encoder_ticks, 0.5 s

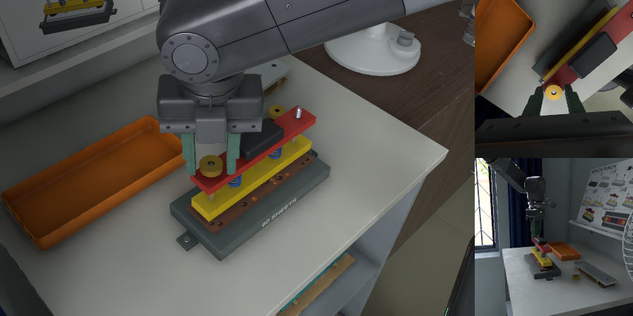R joints -25 29 89 0 62 -99, 505 139 131, 0 0 -100, -82 -57 0, 38. Torso joints 427. Camera 273 478 576, 34 -59 -73, -85 -53 3
1759,2380,3058,2047,2754,918,38,427

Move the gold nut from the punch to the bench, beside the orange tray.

1759,2381,3056,2048,2756,1588,38,427
